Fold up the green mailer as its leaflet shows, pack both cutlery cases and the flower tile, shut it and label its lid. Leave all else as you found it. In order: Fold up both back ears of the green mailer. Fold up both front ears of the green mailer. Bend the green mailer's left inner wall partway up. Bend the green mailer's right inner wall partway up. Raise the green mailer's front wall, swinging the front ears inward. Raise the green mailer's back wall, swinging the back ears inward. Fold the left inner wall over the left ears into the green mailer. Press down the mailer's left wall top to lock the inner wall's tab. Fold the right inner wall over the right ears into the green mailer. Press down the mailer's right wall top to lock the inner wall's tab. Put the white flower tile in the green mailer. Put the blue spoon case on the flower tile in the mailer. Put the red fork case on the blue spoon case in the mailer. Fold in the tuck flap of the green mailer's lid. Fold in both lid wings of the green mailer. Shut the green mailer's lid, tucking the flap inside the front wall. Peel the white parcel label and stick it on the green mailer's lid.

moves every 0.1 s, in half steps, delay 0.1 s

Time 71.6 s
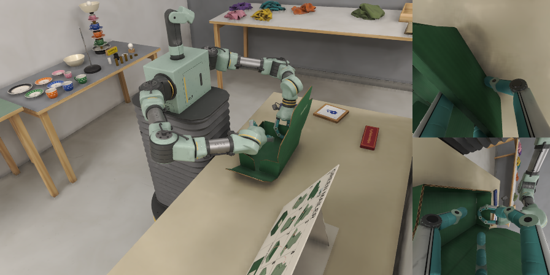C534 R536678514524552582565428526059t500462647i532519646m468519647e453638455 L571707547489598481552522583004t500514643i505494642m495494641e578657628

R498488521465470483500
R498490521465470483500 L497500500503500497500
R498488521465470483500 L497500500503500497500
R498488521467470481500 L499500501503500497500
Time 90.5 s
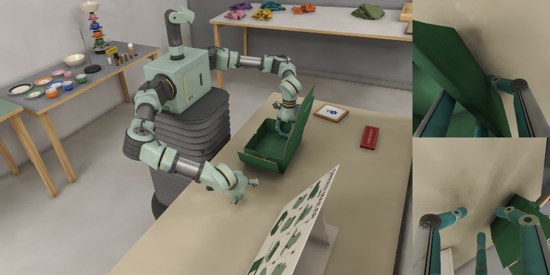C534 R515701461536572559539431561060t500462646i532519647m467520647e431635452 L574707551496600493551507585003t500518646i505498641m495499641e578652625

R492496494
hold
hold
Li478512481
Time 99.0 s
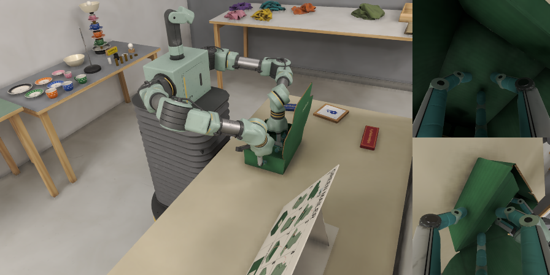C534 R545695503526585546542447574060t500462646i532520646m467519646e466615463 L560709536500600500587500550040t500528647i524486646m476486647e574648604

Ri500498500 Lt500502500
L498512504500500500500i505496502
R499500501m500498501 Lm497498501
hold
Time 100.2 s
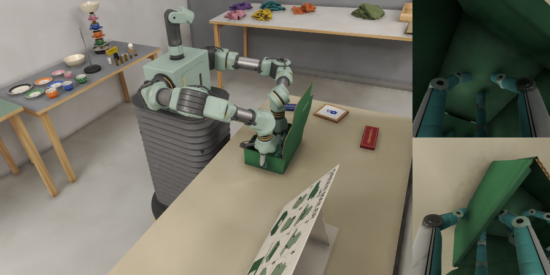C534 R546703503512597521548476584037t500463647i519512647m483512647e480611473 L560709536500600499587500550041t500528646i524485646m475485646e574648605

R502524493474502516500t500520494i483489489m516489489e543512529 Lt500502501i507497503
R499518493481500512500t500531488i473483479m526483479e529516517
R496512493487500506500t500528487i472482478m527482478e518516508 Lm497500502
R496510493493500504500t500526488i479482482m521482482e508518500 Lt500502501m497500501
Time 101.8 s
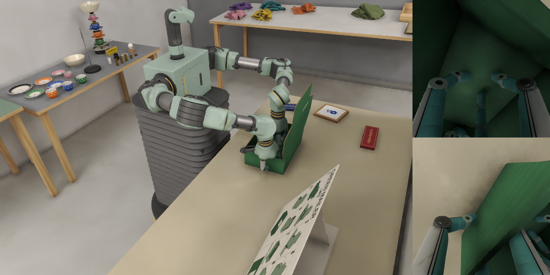C534 R545707499514596523549473583004t500485642i505505642m495505641e476620467 L560709536500600499587501550044t500530647i527485647m475486647e574648605

Li504499502
Lt500500501m499500500
R497500497m523485480 Lt500499500i502500501m501501500
Lt500495499i495504499m507504498
Lt500492497i489507496m512506496
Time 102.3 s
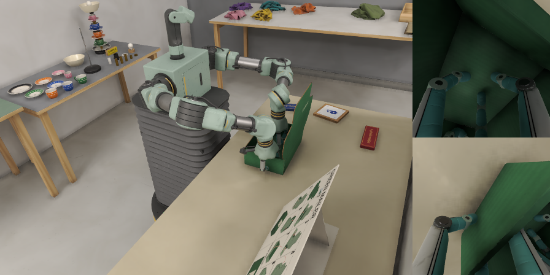C534 R545707499514596523549473583004t500484643i506505642m496505642e476620467 L560709536500600500587500550040t500527646i525485646m477487646e574648605

Lt500492497m512506496
R497500497503500497500 L499506501t500486495i483511493m516508493
R497500500500500500500 L497496500t500480491i477514486m522513486
R499500501494500503500 L497476500t500478489i475514483m524514483
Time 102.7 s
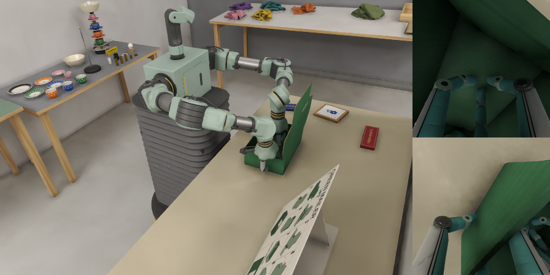C534 R545707499513596523549474583004t500484643i506505642m496505642e475619467 L560710536500600500587500550004t500513641i508496639m493496639e574648605

R500500503491500505500 L497448500t500483492i481511487m518511487
R500500503490500507500 L494418500497508497500i483508489m517508489
R500502503490500507500 L489394499495520488500t500487494i482508489m517509489
R500502503493500504500t500519489 L479386498492532483500t500506506i507494508m492494508
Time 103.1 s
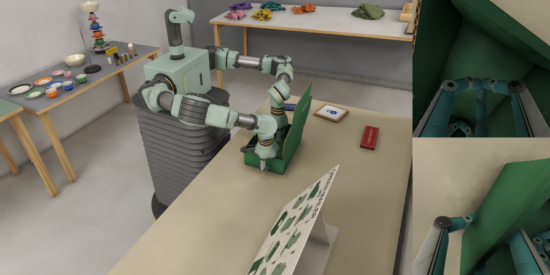C534 R545707499510598517550480584003t500485643i506505642m496505642e478617470 L560700536502600499588499547000t500508641i506499639m495499638e575642605

L469386496490538477500t500500506m492495508
L465410494490536480500t500497504i506496506m494495506
L473442495t500493502i501499503m499499503
L485474498497512494500t500495500i498501501m502501501
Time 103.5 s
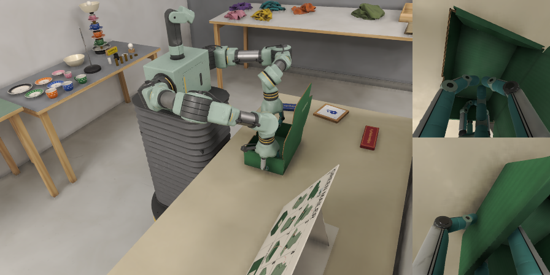C534 R545707499509598515550482585003t500485643i506504642m496504642e480616471 L555685535512599492595491529006t500507647i512494646m489494646e574630604

Li496502500m503502501
Li495503500m504502500
R499498501500500500500 Li495503500m505503500
Li494503499m506503499
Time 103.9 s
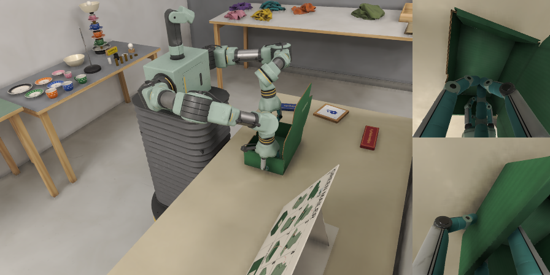C534 R545707499509598515550483585003t500485643i506504642m496504642e480616471 L555684534512599492596490528001t500506647i508495648m492495648e574629604

Lt500491495i488506493m511506493
Lt500480488i476514482m524513482
Lt500471479i467519468m533519468
Li468519469m532519470
L485494498497508494500t500479485i475515478m525515479
L462488491494520487500t500486490i483511486m517511486
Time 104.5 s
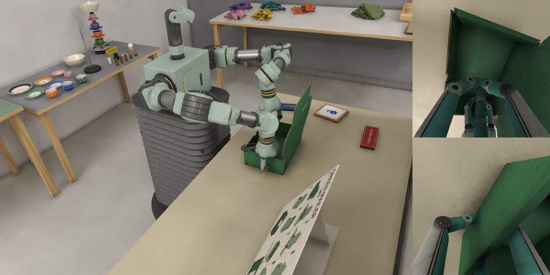C534 R545707499509599515550483585003t500485643i506504642m496504642e480616471 L555684534512599492596490528000t500504646i505496646m495496646e574629604

L440482484491530481500t500493495i490506493m509506493
L427478480488536478500t500499498i498501498m502501498
L423478478490538477500m502501499
L423480478490540477500
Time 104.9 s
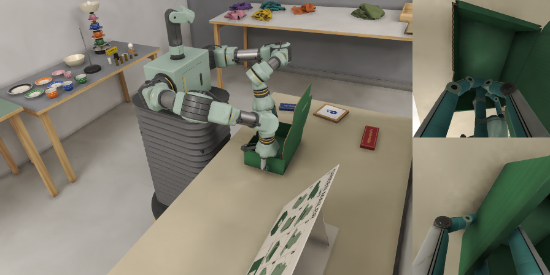C534 R545707499509599515550483585003t500485643i506504642m496504642e480616471 L546681532520597484597482514000t500506646i507495646m493495646e571625599

L423482478490540477500
L426484472488538478500
L434494457491530481500
L442508434494522487500t500497499
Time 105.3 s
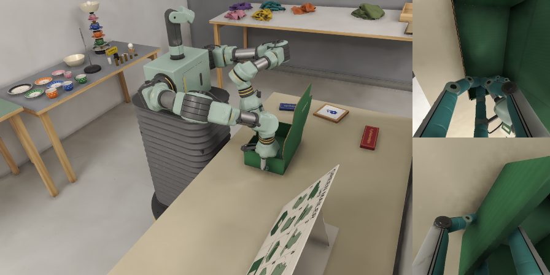C534 R545707499509598515550483585003t500484643i506504642m496504642e480616471 L535679527528592474595470494000t500506646i507495646m493495646e567621591

L452524411
L460536393
L470534408499502499500m503502498
L482520441
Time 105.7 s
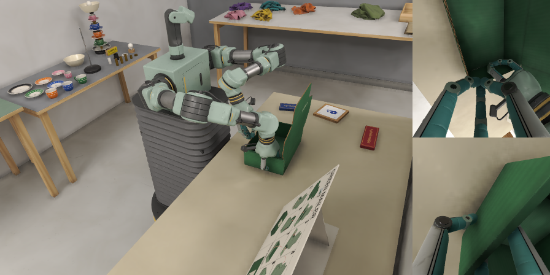C534 R545707499509598515550483585003t500484643i506504642m496504642e480616471 L527682513530591470593466488000t500506646i507495646m493495646e558624578

L493508477
hold
L500498503
hold
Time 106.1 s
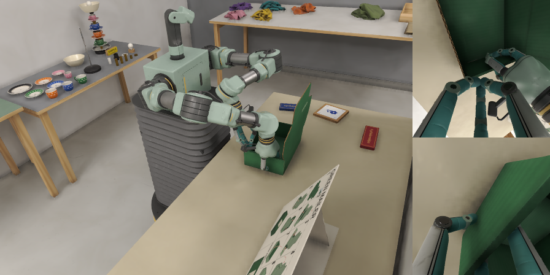C534 R545707498509598515550483585003t500484643i506504642m496504642e480616471 L526685508530590470593465488000t500506646i507495646m493495646e557625575

L499500501
L500510503
L500520503500498500500
L501524504
L501524504
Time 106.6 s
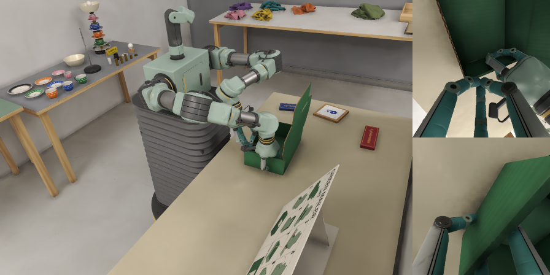C534 R545707498509598515550482585003t500484643i506504642m496504642e480616471 L526687508530590470593465488000t500506646i507495646m493495646e557627575

R500500503499500501500 L500524506
R500500503496500501500 L500524506
R500502503494500503500 L500526506
R500502503494500503500 L501528504m504502498
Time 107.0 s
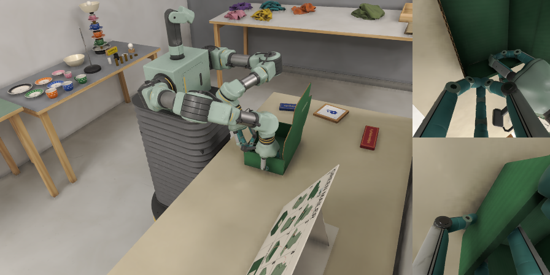C534 R545707498508599513550484585003t500484643i506504642m496504642e480616471 L526690508530590470593465489000t500507647i505497644m492495646e557629575

R500504503493500504500 L503532503
R500504503491500505500 L504532502t500495498i500498502
R501506504488500508500 L504532502
R501506504487500509500e527502521 L507532502t500488495i495501499m512505494
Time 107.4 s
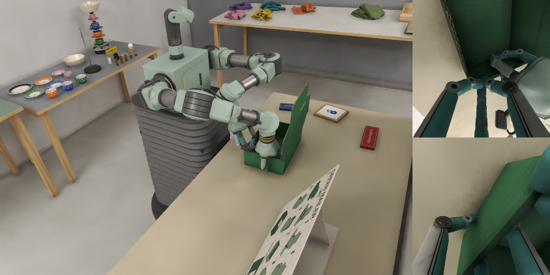C534 R545707498506599510550489586003t500484643i505504642m496504642e483615474 L525691509530590469593465489000t500509647i503499642m491496646e557630575

R501506504487500509500 L507534502t500477487i483508489m524512483
R501506504488500508500e519512512 Lt500468478i473514477m534517470
Lm534518470
hold
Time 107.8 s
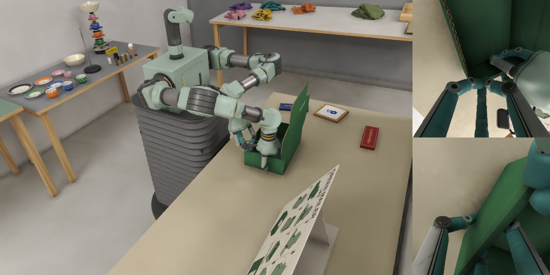C534 R545707499502600502551497586003t500484643i506504642m496504641e486615476 L525691508531590468593464489000t500506646i502498642m492496646e557630575

hold
Lt500470479i474516477
Lm534518470
Lt500469479i473516477m534519470
hold
Rt500519489i478487481m522486481
R497502500506498497500t500509495i488493492m511493492 L506526500
R496498496515496492500t500499500i500500501m501500500 L504514499i473516476
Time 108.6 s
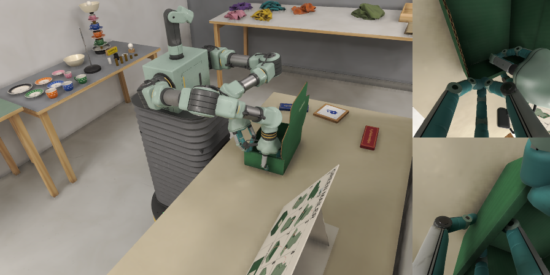C534 R545707499501600501551498586003t500484643i506504642m496504641e486615476 L525690508531590468593464489000t500506647i502498642m492497646e557630575

R496496496517496489500t500499500i501501500m499501500 L504494496504498502500
R496496496t500498500i502501500m498501500 L502474496
Rt500497500i503501499m497501499 L509454516
R497492503t500490502i512506502m488506502 L515436552i472518475
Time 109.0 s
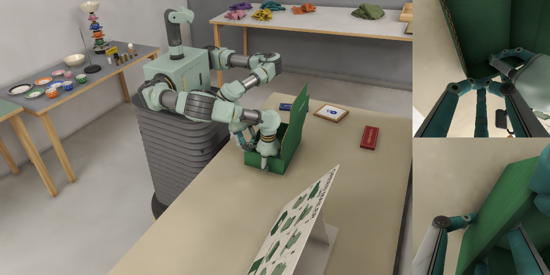C534 R545707498505599509549489587009t500482643i508506643m493506642e482617472 L526689508530591470593466489000t500505647i502497643m493497646e557628575

R497488506500500500500t500488502i517508503m483508503 L526432588500500500500t500471479
R500486508497500503500t500491502m485507504 L535440606503500503500
R498484507496500504500t500497501i508504502 L547456611508500509500
R500476506491500505500t500501501 L557472610514500512500
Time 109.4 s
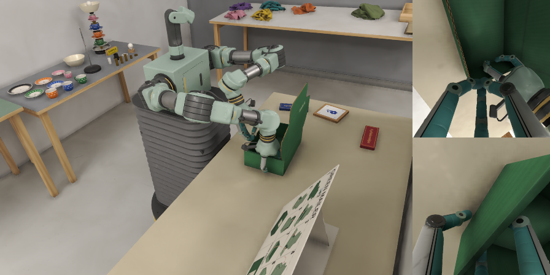C534 R545706499505600509549490587040t500470646i524513646m477513646e482616472 L531679522529591471594467489000t500505647i502497643m493497646e564621587

R497456508490500504500 L564486609518500516500t500471479
R494428511488500505500 L567492609520500519500t500477484i478514482m527515478
R487402512488500505500 L567494609522500521500t500484489i485509489m519511485
R477386516491500505500 L567496609522500521500t500490494i493505496m511507492
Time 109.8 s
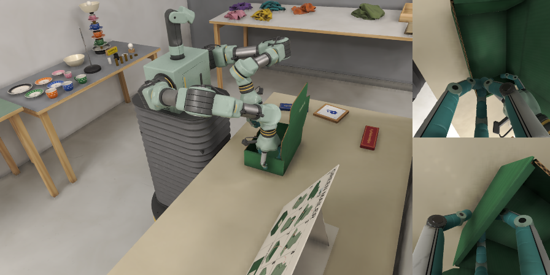C534 R544699499503600504549495587040t500472646i524514646m476514646e482609475 L540677537521595479596476486000t500505647i502497643m493497646e573621605

R469388520 L567496609520500522500t500497498i501499501m503502498
R464396522 L569496608520500522500t500497498m503502498
R467422520 L555496588516500518500m503502498
L534498555512500510500
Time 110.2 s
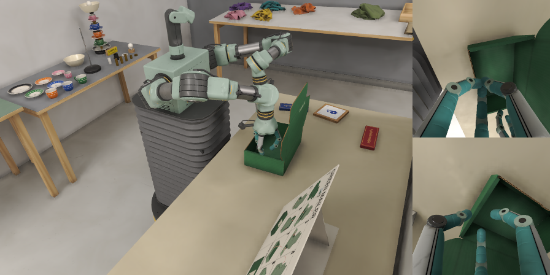C534 R539680502501600501549499587040t500472646i524514646m476514646e477597477 L552677556508599491598491484000t500508647i504496644m491497647e578622625

R488480505
L503498506
hold
hold
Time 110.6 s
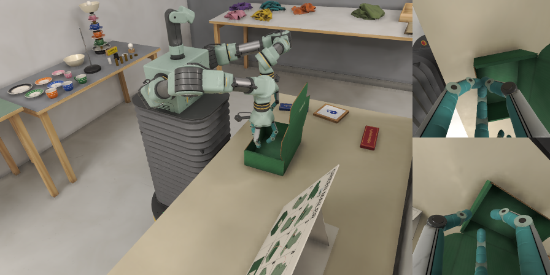C534 R538678503501600501549499587040t500472646i524514646m476514646e476596477 L554677559506600494598493484000t500508647i504496644m491497647e578622627

hold
hold
L497498500m504502498
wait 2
L496498501
hold
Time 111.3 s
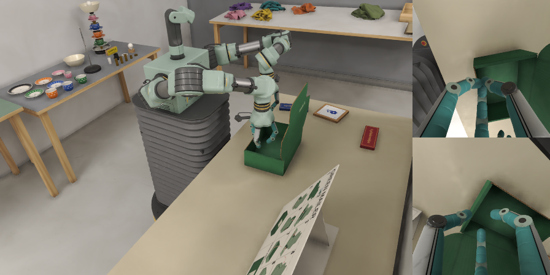C534 R538678503501600501549499587040t500472646i524514646m476514646e476596477 L554677559506600494598493484000t500508647i504496644m491497647e578622627

hold
hold
L540502520500508500500
L582506539501516501500
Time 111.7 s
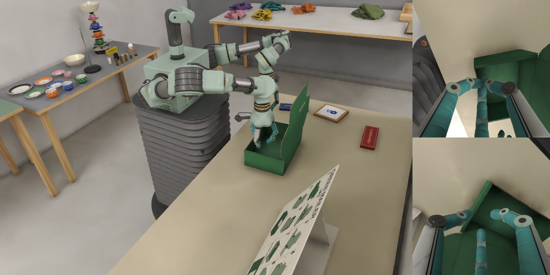C534 R538678503501600501549499587040t500472646i524514646m476514646e476596477 L554677560506600494598493483000t500508647i504496644m491497647e578622628

L620508558501524501500
L633508566504528502500
L636508566504530502500
L634508564504530502500m505502498
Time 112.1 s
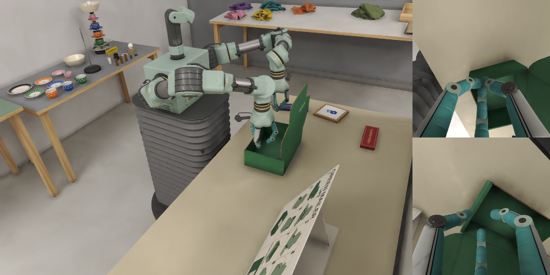C534 R538678503501600501549499587040t500472646i524514646m476514646e476596477 L574679569504600495595495469000t500508647i504496644m491497647e578622642

L631510564503528500500
L631510564503528500500
L633510566503528500500
L634508564503530500500
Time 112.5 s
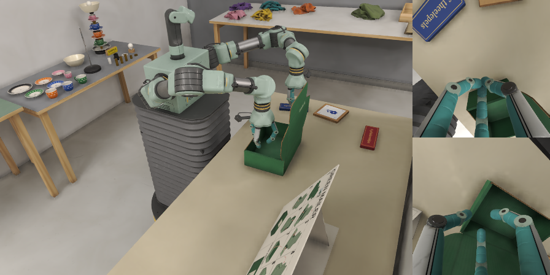C534 R538678503501600501549499587040t500472646i524514646m476514646e476596477 L593681578502600496590496457000t500508647i504496644m491497647e577623650

L634508564503530500500
L633508563504530499500
L631508564504530499500
L629508561504530499500
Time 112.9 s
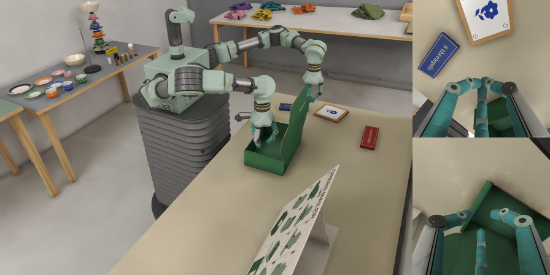C534 R538678503501600501549499587040t500472646i524514646m476514646e476596477 L617683589500600497581498441000t500508647i504496644m491497647e577623649

L622508559504528499500
L614508553503526500500
L591504544503520500500
L555500528
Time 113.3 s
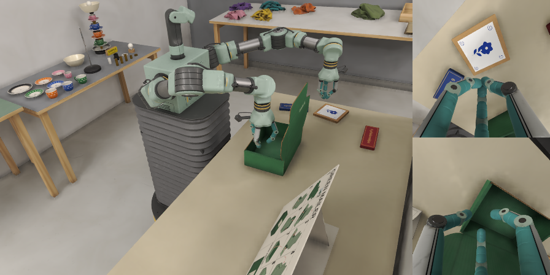C534 R538678503501600501549499587040t500472646i524514646m476514646e476596477 L635684597499600499573500431000t500508647i504496644m491497647e578625639

L523498514
hold
hold
hold
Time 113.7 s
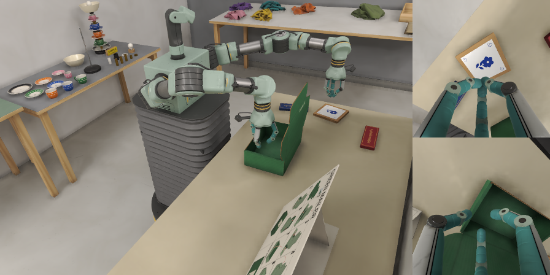C534 R538678503501600501549499587040t500472646i524514646m476514646e475596477 L640685600499600499570500429000t500508647i504496644m491497647e579625636

hold
hold
hold
L493496498
hold
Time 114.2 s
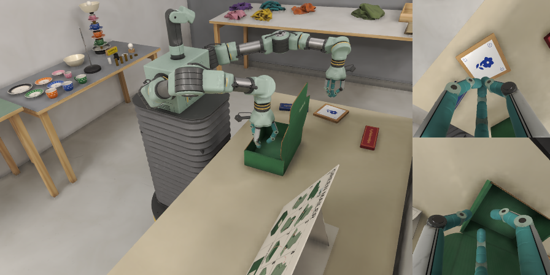C534 R538678503501600501549499587040t500472646i524514646m476514646e476596477 L640685600499600500570500429000t500508647i504496644m491497647e579625636

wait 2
Lt500497498
Lt500510503i511493505m493495503
Lt500543507i536479508m466479506
Lt500579496i569460499m431459496
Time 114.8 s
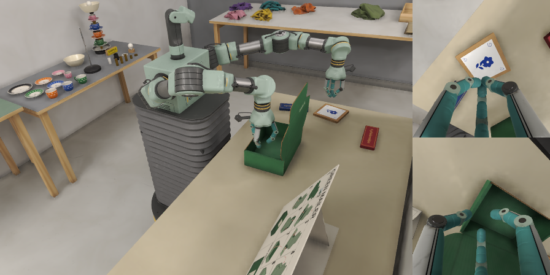C534 R538678503501600501549499587040t500472646i524514646m476514646e476596477 L640685599500600499570500429022t500520651i515489649m484492650e579625636

Lt500587480i575457485m423455482
Lt500562474i557469479
Lt500525484i532483479m472483481
Lt500509491m489493489
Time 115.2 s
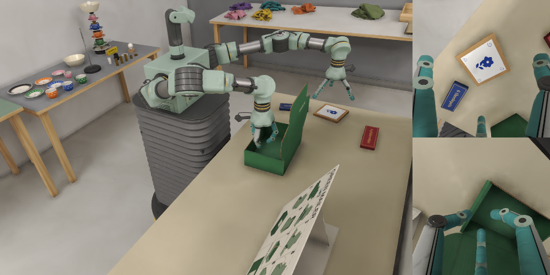C534 R538678503501600501549499587040t500472646i524514646m476514646e476596477 L640685599500600499570500429142t500605632i591446633m408447634e579625636

Li507497493m494496493
Lt500505495m496498495
hold
Lt500500499i500500499m497498496
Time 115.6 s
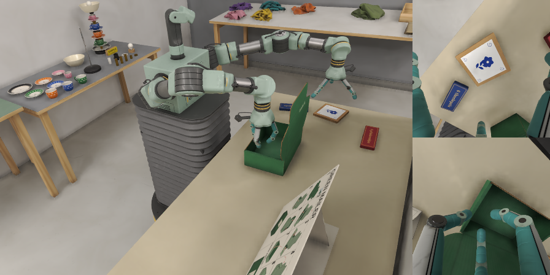C534 R538678503501600501549499587040t500472646i524514646m476514646e476596477 L640685599500600499570500429142t500610627i596444628m408447633e579625636

L494516500t500491506i492505505m504502501
L490560498t500487510i488507508m508504504
L490596498i489506508
L490610498t500495504i495503503m505503502
L493598501t500497502i497502502
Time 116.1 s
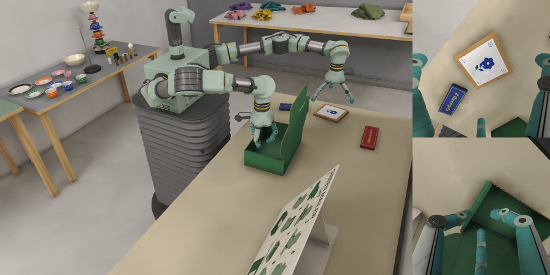C534 R538678503501600501549499587040t500472646i524514646m476514646e476596477 L639694599499600500570500429142t500598636i585451636m415451637e579632637

L493582501t500498501i497502502m506503503
L493562501i500500501m500500501
L494538500t500496502i495503503m506503504
Lt500500501i501500500m498499499
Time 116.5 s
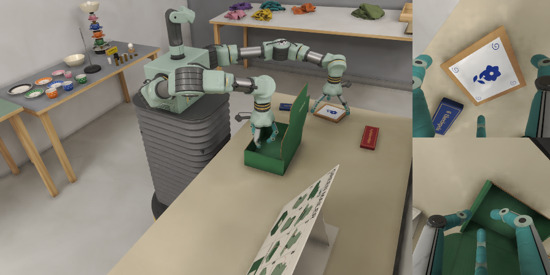C534 R538678503501600501549499587040t500472646i524514646m476514646e475596477 L639708599499600500570500429142t500596638i583452638m418453639e580638637

Lt500501500
hold
hold
hold
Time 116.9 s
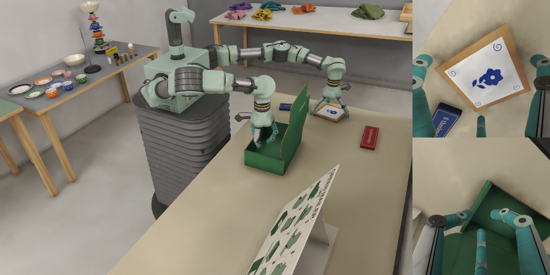C534 R538678503501600501549499587040t500472646i524514646m476514646e475596477 L639709599500600499570500429142t500596638i583452638m417452638e580639637

hold
hold
L496494501
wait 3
Lt500496503i497501503m503502503
Lt500494504i495502504m504502504
Li495503504m504503504
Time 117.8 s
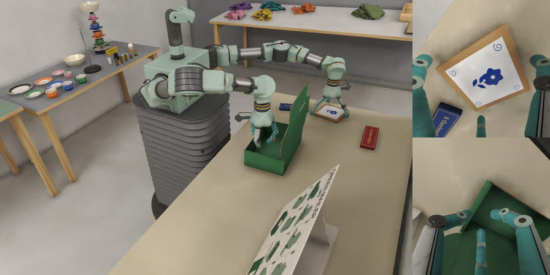C534 R538678503501600501549499587040t500472646i524514646m476514646e476596477 L639709599500600499570500429142t500592641i580453641m420453641e580639637

Lt500495503i493504504m506503504
Li494504504m507504504
Lt500497502i495503503m507504504
Lt500497501i496502502m505503503
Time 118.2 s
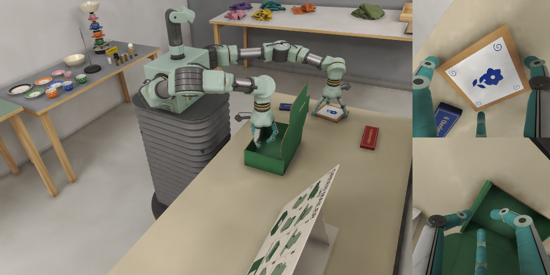C534 R538678503501600501549499587040t500472646i524514646m476514646e476596477 L639709599500600499570500429142t500588643i575457644m426457644e580639637

Lt500497502i496502502m504502502
Lt500497502i501500500m504502501
Lt500497502
Lt500499500i499500500m502501501
